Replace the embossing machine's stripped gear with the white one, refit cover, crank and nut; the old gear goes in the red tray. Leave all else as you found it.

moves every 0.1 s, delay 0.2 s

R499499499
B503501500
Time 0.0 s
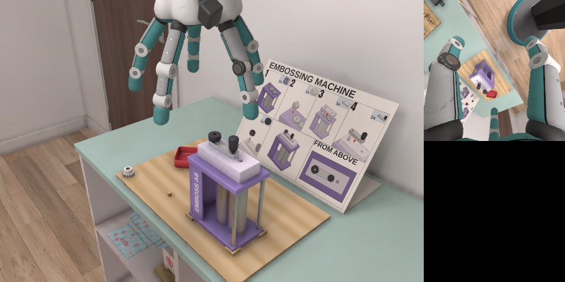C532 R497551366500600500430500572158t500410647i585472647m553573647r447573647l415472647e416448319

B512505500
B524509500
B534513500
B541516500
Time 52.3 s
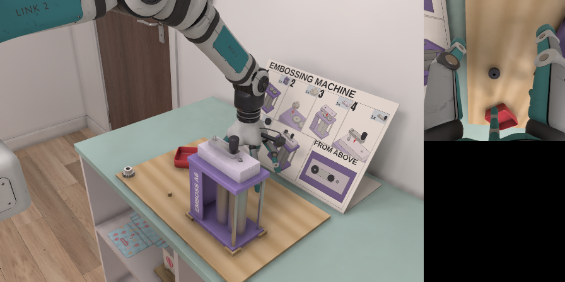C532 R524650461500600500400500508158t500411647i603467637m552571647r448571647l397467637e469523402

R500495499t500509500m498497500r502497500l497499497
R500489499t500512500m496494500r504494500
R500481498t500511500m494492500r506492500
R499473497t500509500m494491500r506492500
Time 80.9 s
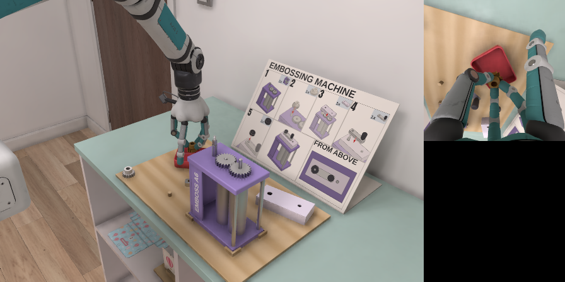C532 R487645484503600500600497501017t500484646i595469643m510513646r490514646l410471645e449515415

R497517501
R498518500m495492495r506491494
R500514499
R500509499
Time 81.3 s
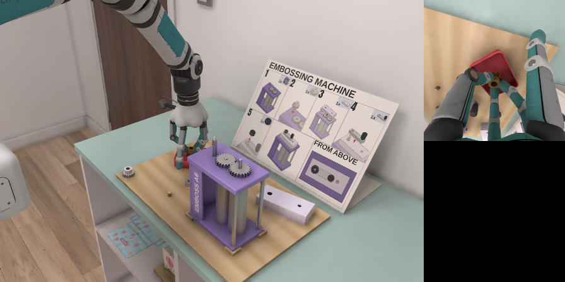C532 R486651484503600500600497501017t500484646i595469643m510513646r490514646l410471645e449520416

R500504499
hold
hold
Rt500509496i504499498m496494497r504493496
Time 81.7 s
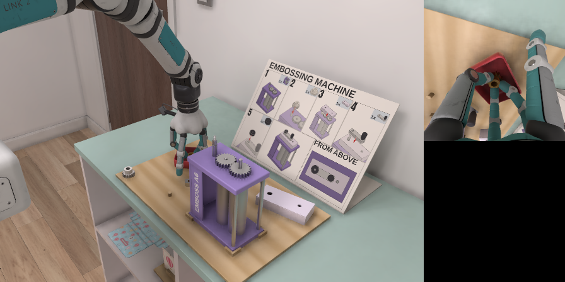C532 R486656485503600500600497501016t500484646i595469643m510513646r491513646l410471645e449525417

Rt500503499i501500499m498498499r501498499
Rt500499500i499500500m500501500r500501500
Ri499500501
Rt500499499m501500499r500500499
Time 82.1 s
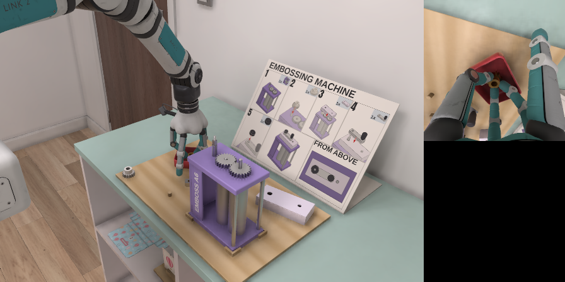C532 R486655485503600500600497501018t500484646i596469643m510514646r490514646l410471645e449525417

Rm501500499r499500499
Rt500497500i502499499m502503500r498502500l496499498
Rt500493500i508498495m504506500r496506500l490497494
Ri508497494m503505501r496505501l487496492
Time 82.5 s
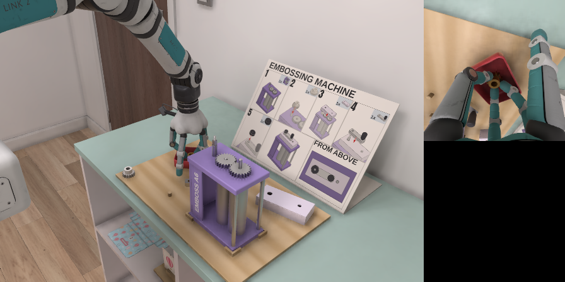C532 R486656485503600500600497501021t500482646i596469643m511514646r489515646l410471645e449525417

Rt500496501i512496491l487496492
Rl488496491
R500495498i507498494l490497492
R500490498l495498496
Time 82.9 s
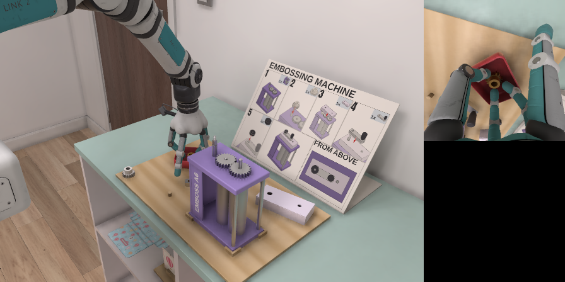C532 R486656485503600500600497501033t500475646i603466637m515519647r486520646l396466637e449525417

R499481499i504499497l495498495
R498474498
R492471496l497499497
R485472493500501500500
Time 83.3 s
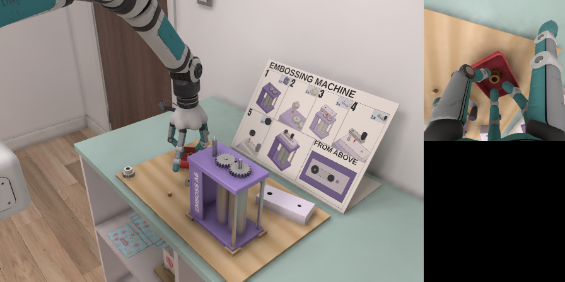C532 R486650485503600500600497501033t500475647i606466635m515520647r485520647l390464631e449521416

R474474489500502501500i504499496
R465477485500502501500
R458481481500503501500
R453486479500503501500i502499498
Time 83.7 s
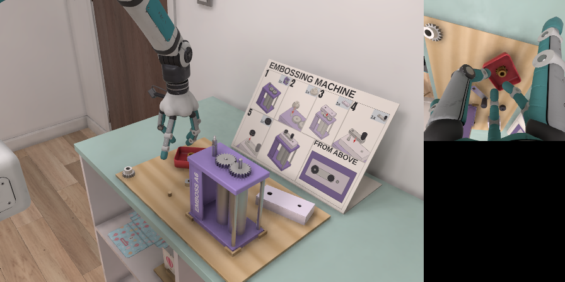C532 R478639482503600501600497499033t500475647i609465633m515520647r485520647l387463629e446508415

R450494479499503502500
R451500480499503502500i505498496
R456507481500503502500i504499496
R463512483
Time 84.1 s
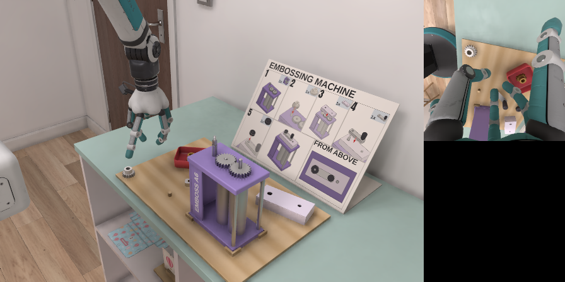C532 R457635473502600500600498495033t500475647i608465634m515520647r485520647l387463629e436494413

R473516488500501501500i502499498
R483518492
R492516496500501501500
R497512497
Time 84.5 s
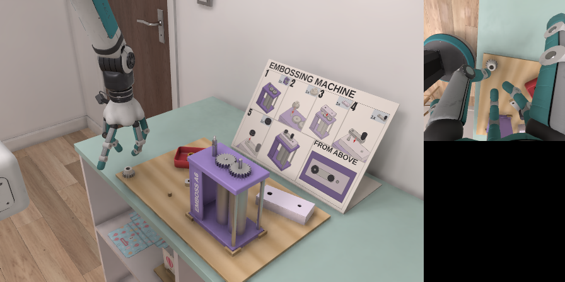C532 R443641468501600500600499492033t500475647i612464630m515520647r485520647l387463629e429492414

R500507498
R500504499
hold
hold
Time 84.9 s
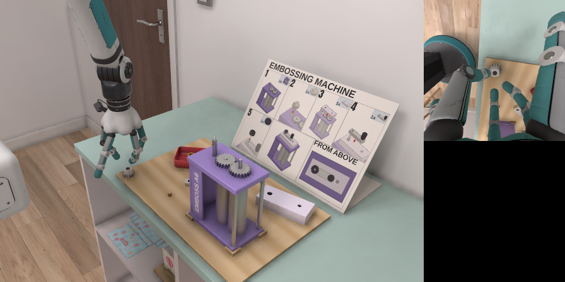C532 R442646467500600500600500491033t500475647i613463629m515520647r485520647l387463629e429496416

hold
R500503498
R500508499
R500514499
R500518500
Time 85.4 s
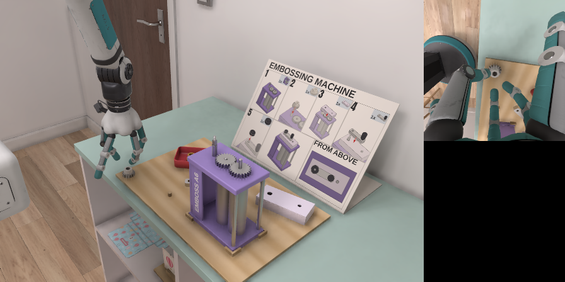C532 R442647467500600500600500491033t500475647i613463629m515520647r485520647l387463629e429497416

R500517499
R500512499
R500506499
R500503498
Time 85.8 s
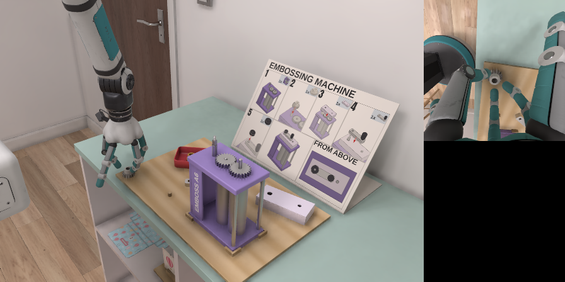C532 R442654467500600500600500491033t500475647i613463629m515520647r485520647l387463629e430503419

hold
hold
hold
Rt500504500m498497500r502497500
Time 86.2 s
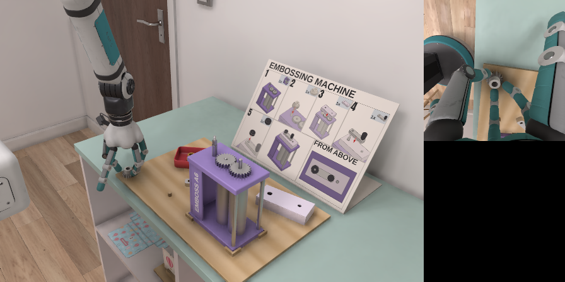C532 R442656468500600500600500491033t500475647i613463629m515520647r485520647l387463629e430504419

Rt500508500m496494500r504494500
Rt500511500m494492500r506492500
Rt500506500m496496500
Rt500506500m496495500r504495500
Rt500504497m497497497r502497497l501500501
Rt500509494i496501503m495493495r505494495l505502504
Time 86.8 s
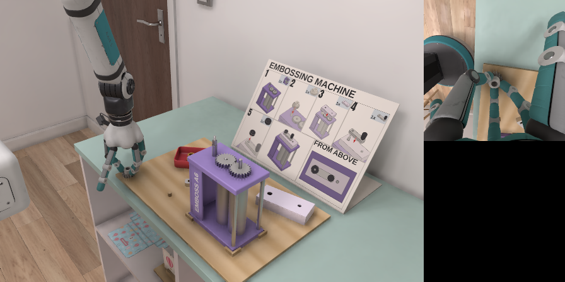C532 R442656468500600500600500491019t500484648i613463629m511514648r489515648l387463629e430504419

Rt500514491i494502505m492490492r507490492l506502505
R500497499i494502505r508490493l506502505
R500493499i494502505l506502505
R500488499t500512493i494502505l506502505
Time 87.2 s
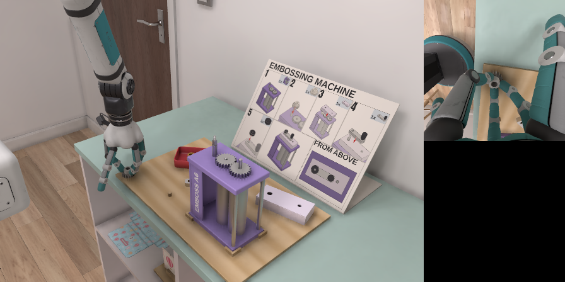C532 R442656468500600500600500491017t500485646i609464632m510514647r489514647l391464632e430504419

R500484499i494502505l506502504
R500483499i494502504l506502504
R500487499i494502504l506502504
R500492499i494502504l507502504
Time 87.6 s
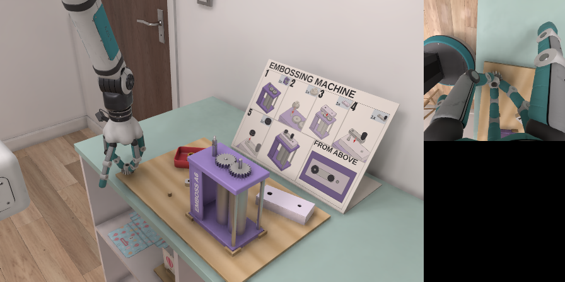C532 R442652468500600500600500491017t500485646i603466637m510513647r489514647l398467638e429501418

Ri494502504l507502504
Rl507502504
hold
Ri499500500l504502502
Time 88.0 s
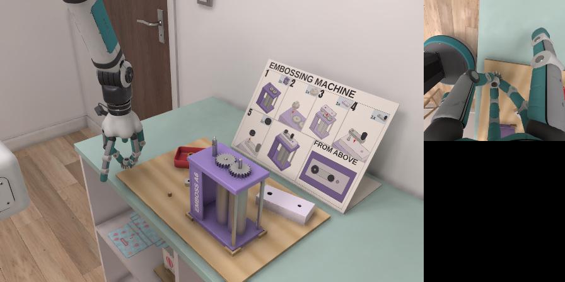C532 R442649468500600500600500491017t500485646i596469642m510513647r489514647l405469642e429498417

R500496498
R500491498500499500500
R501482498500498500500i498501501m492491494
R503473497500497499500
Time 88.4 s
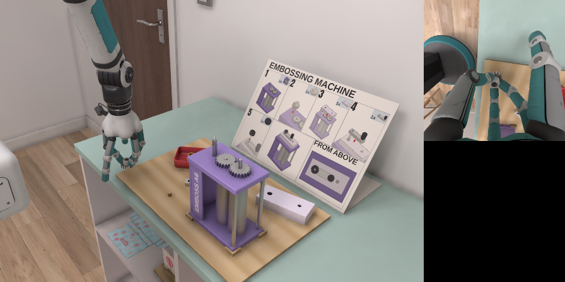C532 R442648468500600500600500491017t500485646i593469644m510513647r489514647l411471645e429498417

R508465494500495499500
R513459490500493500500
R519456486500491500500
R524456482500489500500
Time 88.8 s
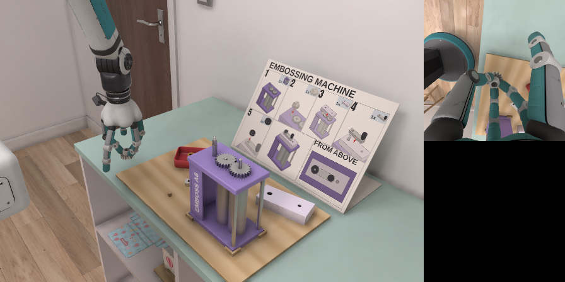C532 R443638467501600500600499496017t500485646i591470644m510513647r489514647l411471645e429490413

R529459479500488499500
R532462477500488499500
R534466475500488499500
R536469474500487499500
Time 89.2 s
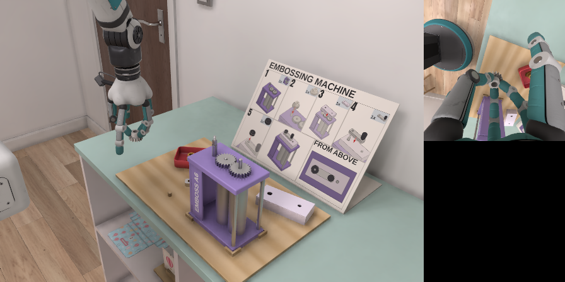C532 R453620460501600501599499511017t500485646i591470645m510513647r489514647l411471645e432476401

R537472473499487499500
R539474473499487499500
R540476472500487499500t500511494i499501500m491492494r508489493
R541478471500488499500
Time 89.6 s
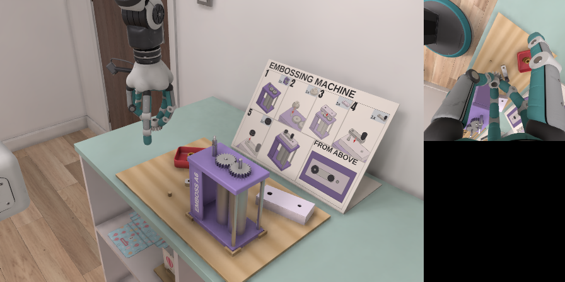C532 R468607449502600502595498530017t500485646i591470645m510513647r489514647l411471645e436467389

R541482470500489499500
R541485470499490499500
R539489472499492499500
R534493476500494499500
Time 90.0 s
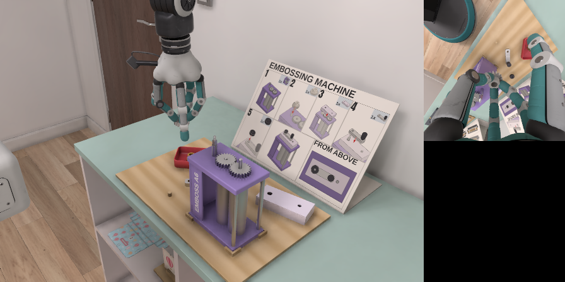C532 R486598437502600502588497547017t500485646i590471645m509514647r489514647l411471645e441462380

R525498482500496499500
R516503487500497499500i499500500m492491494r510490492
R509506492
R503505496
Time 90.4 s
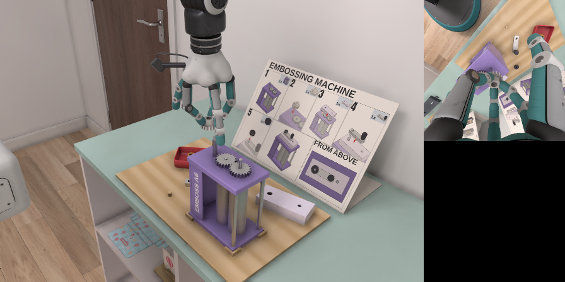C532 R500595428503600503583496555017t500485646i590471645m509514647r489514647l411471645e446462374

R500503499
hold
R500499499
hold
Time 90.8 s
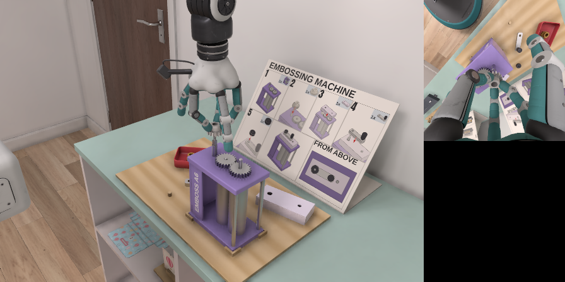C532 R502598426503600502583496556017t500485646i589471645m510513647r490514646l411471645e448463375

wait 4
R500503498
R500507498
R500512499
R500515499
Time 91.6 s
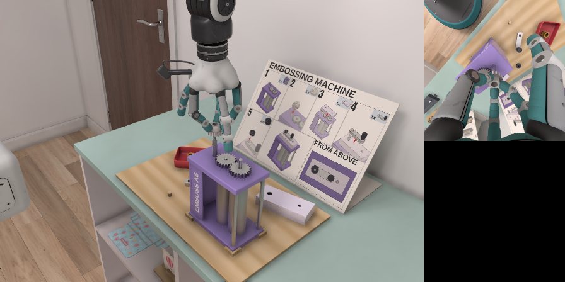C532 R502598426503600502583496556017t500485646i589471645m510513647r490514646l411471645e448463375

R499514499
R500510498500500500500
R500506498
R500502499
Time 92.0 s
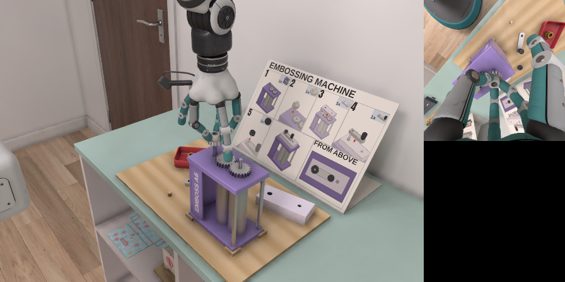C532 R502604426503600502583496556017t500485646i589471645m510513647r490514646l411471645e451466377

R500500499
hold
hold
R499502499
R499505499
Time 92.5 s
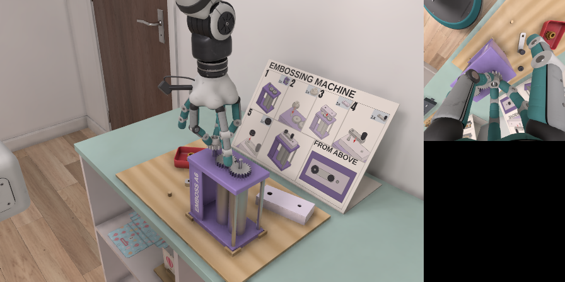C532 R502606426503600502583496556017t500485646i589471645m510513647r490514646l411471645e451467378

R500509498
R500510498
R500509499
R500507499
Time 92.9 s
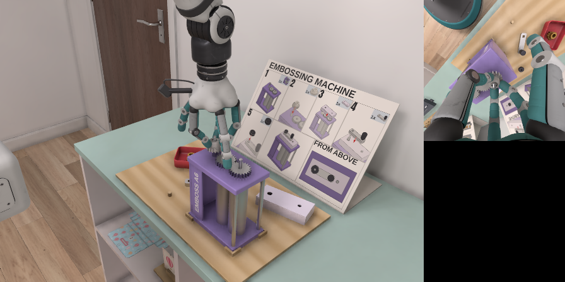C532 R502608426503600502583496556017t500485646i589471645m510513647r490514646l411471645e452468379

R500505499
R500502499
R500500499
hold
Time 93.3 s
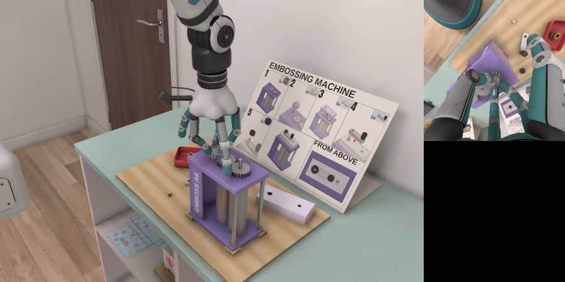C532 R502612426503600502583496556017t500485646i589471645m510513647r490514646l411471645e454470380

Rt499511494r508489493
hold
Rt500508496m494493496r506492495
Rt500503499m498498499r502497499
Rt500500499m500501500r500501500
Rt500499500m501501500
R500500498500499500500r500501499
Rt500499500m501501500
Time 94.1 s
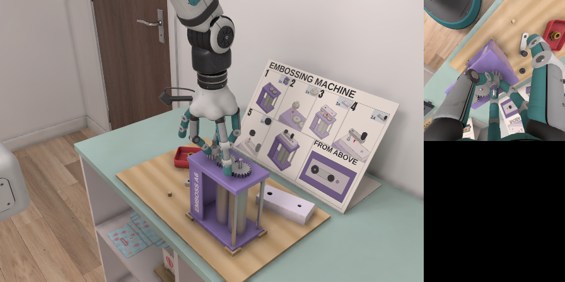C532 R502612426503600502583496556019t500484647i589471645m511514647r489515647l411471645e454470381

Rt500496500i503499499m502503500r498503500l497499499
Rt500491500i510497495m504506500r496506500l490497495
Ri513496493l487495492
Rt500495500i513496492m502503500r498503500l487496492
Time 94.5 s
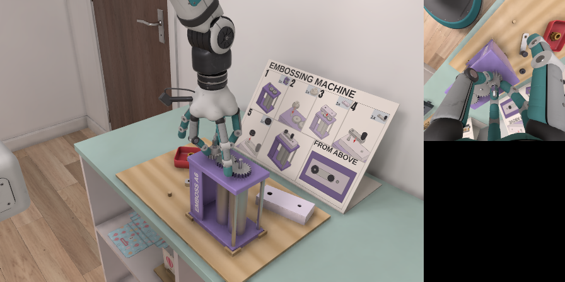C532 R502612426503600502582496557024t500481647i590471644m512516647r488517646l409471645e454470381

Rt500499500i512496491l488496491
Rt500499500i510496492m501502500r499501500l489496491
R500495499t500495500i508497494m503504500r497503500l492497493
R500490499t500492500m505507500r495506500
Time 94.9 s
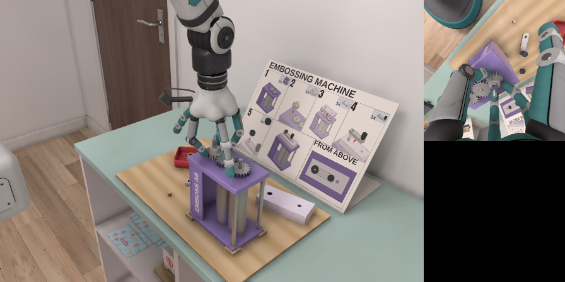C532 R502612426503600502582496557035t500475647i605466635m515520647r485521646l394466635e454470381

R499482499t500490500i503499498m506509500r494508500l497499498
R499476499t500489500m507510500r493510500
R500473499t500489500m507510500r493510500
R502474499t500489500m507509500r493510500
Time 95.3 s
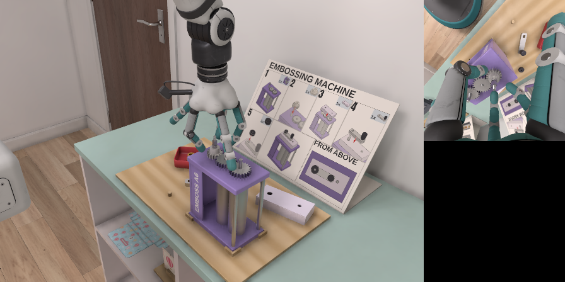C532 R502607426503600502582496557052t500466647i612464630m520527647r480527646l387463629e452468379

R506479500500499500500
R512485502500497501500
R520492504499496501500
R528498506499494501500
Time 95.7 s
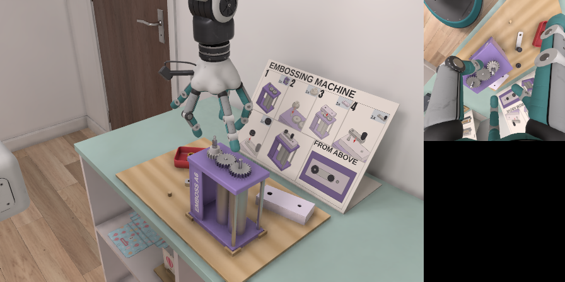C532 R504597426503600502581496558076t500454647i611464631m527537647r473537646l387463629e449463375

R535505509499492500500
R540512510500490500500
R542518510500488501500
R542522509499487501500
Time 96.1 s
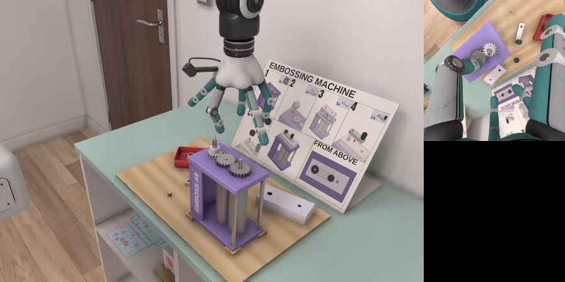C532 R517598430502600501575498566078t500453647i611464631m528538647r472538646l387463629e455468378

R540526508499488500500
R538530508500490500500
R535534507500492500500
R532538506
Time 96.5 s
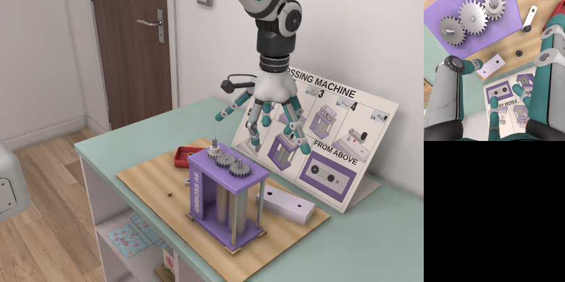C532 R534608434500600500562500578078t500453647i611464631m528538647r472538646l387463629e467484383

R527542504501498499500
R522545502
R515545499
R508542498
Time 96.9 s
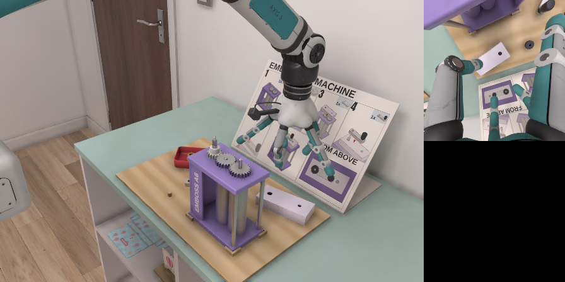C532 R548625437499600500557501582078t500453647i611464631m528538647r472538646l387463629e477504387

R502535497
R498527496
R497518496
R498512497
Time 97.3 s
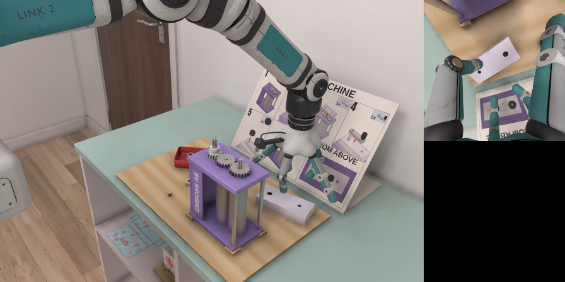C532 R551642436499600500557500582078t500453647i611464631m528538647r472538646l387463629e481521388

R499507498
R499503499
hold
hold
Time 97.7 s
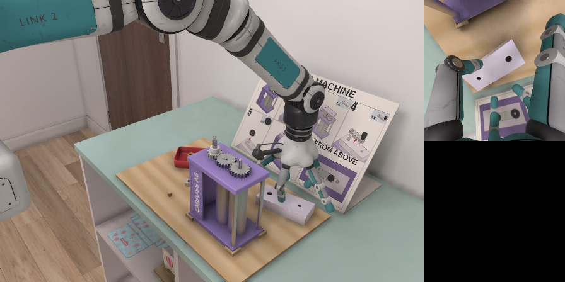C532 R550647435500600500557500582078t500453647i611464631m528538647r472538646l387463629e482525388

hold
R499499499
hold
R498499499
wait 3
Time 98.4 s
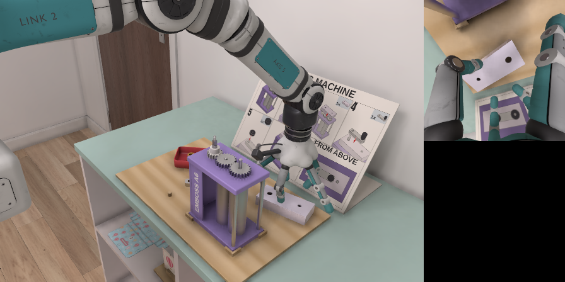C532 R550648435500600500557500582078t500453647i611464631m528538647r472538646l387463629e482525388

R499503498
R498508497
R496515496
R495518496
R495516496
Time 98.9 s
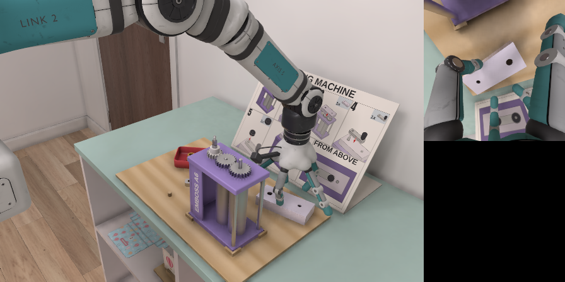C532 R549650435500600500557500582078t500453647i611464631m528538647r472538646l387463629e482526388

R496512497
R498507497
R499503498
hold
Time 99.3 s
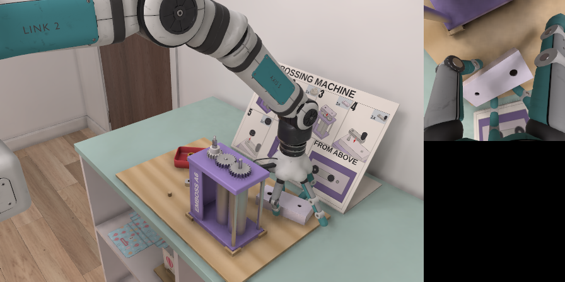C532 R548657434500600500557500582078t500453647i611464631m528538647r472538646l387463629e482530388

R499500499
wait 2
Rt500502500m499498500r501499500
Rt500506500m496496500r503496500
Rt500509500m495493500r505493500
Rt500511500m493491500r506491500
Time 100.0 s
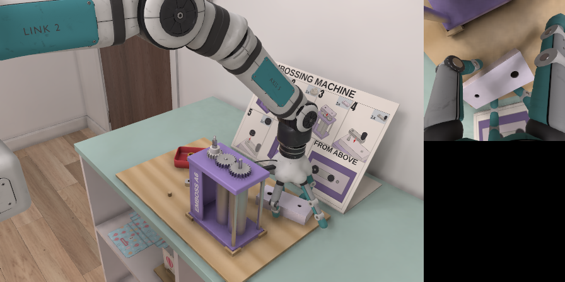C532 R548658434500600500557500582078t500453647i611464631m528538647r472538646l387463629e482530388

Rt500511500m493490500r507491500
Rt500501499m499499499r501499500
Rt500507497i500500499m497495497r503496498l502501501
Rt500514494i497501502m494490495r506491496l505502504
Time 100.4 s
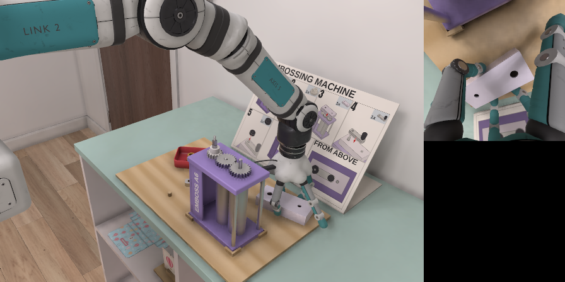C532 R548657434500600500557500582062t500462648i611464631m523532648r477532647l387463629e482530388

Rt500518493i494502505m492487495r508488495l506502505
R500495500i494502505l506502505
R501490500t500518493i496501503m492486495r507488495l506502505
R502485501i498501502l506502505
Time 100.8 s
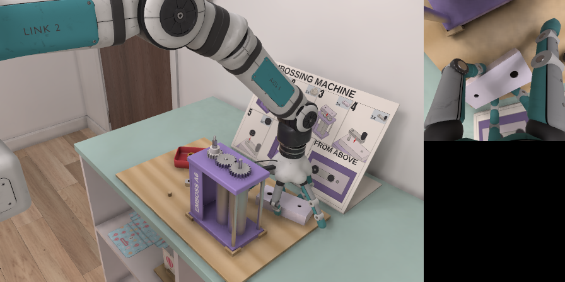C532 R548658434500600500557500582060t500462646i606466636m522531646r478532646l391465632e482531388

R503482502r506488496l506502504
R502484502l506502504
R501490501i499500500l507502504
R500495500m493486495l507502504
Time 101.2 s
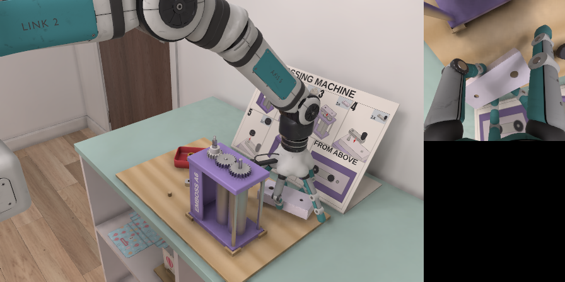C532 R549653434500600500557500582060t500463646i600467640m522531646r478531646l398467638e482527388

Ri498501501r506487496l507502504
Ri495502503l507502503
hold
R500498499
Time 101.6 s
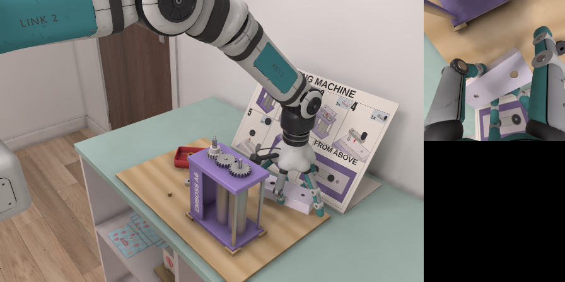C532 R549650435500600500557500582060t500463646i599468640m522531646r478531646l406469643e482526388

R500493499i496501502m494486495r505487495
R501487500
R501479501500501500500
R500471501500502500500i498501501r505487496
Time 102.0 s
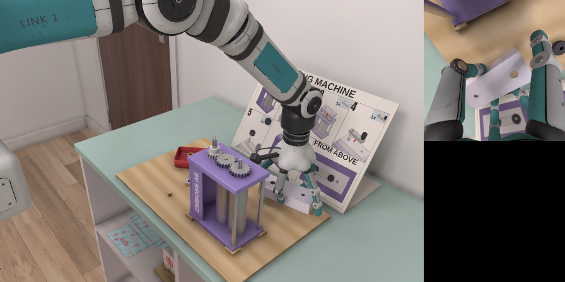C532 R549649435500600500557500582060t500463646i594470643m522531646r478531646l411471645e482525388

R496461500500503500500
R491455498499504500500
R486451495499505500500i498500501m495485495
R480450492500506501500
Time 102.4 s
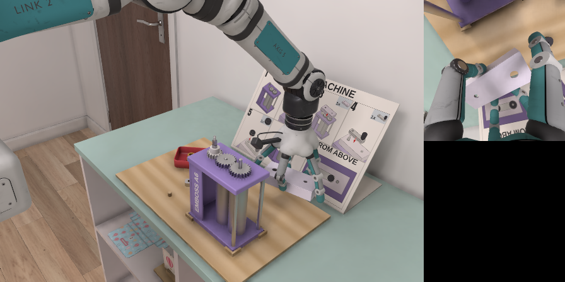C532 R549638435500600500559500580060t500463646i592471644m522531646r478531646l411471645e480516388

R476452489500506501500
R472455487500506501500
R468458485500506501500
R466461483500506500500
